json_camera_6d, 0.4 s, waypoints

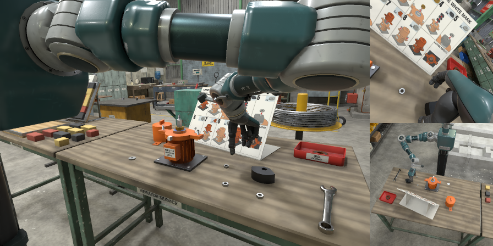R 182 79 684, 4 97 23, 69 -20 70, 74, tips 15 2 124, 24 91 126, 6 91 126, -10 41 66, -21 39 60. Base. Camera 1190, -4 -97 -23
{"arm": {"position": [0.182, 0.079, 0.684], "rotation": [-0.723, -0.131, 0.678, 0.690, -0.196, 0.697], "gripper": 0.074, "thumb": [0.015, 0.002, 0.124], "index": [0.024, 0.091, 0.126], "middle": [0.006, 0.091, 0.126], "ring": [-0.010, 0.041, 0.066], "little": [-0.021, 0.039, 0.060]}, "base": [0.000, 0.000, 0.000]}

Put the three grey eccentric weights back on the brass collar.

{"arm": {"position": [0.249, 0.123, 0.652], "rotation": [-0.688, -0.135, 0.713, 0.725, -0.189, 0.663], "gripper": 0.074, "thumb": [0.015, 0.002, 0.124], "index": [0.024, 0.091, 0.125], "middle": [0.006, 0.091, 0.126], "ring": [-0.010, 0.041, 0.067], "little": [-0.022, 0.039, 0.059]}, "base": [0.000, 0.000, 0.000]}
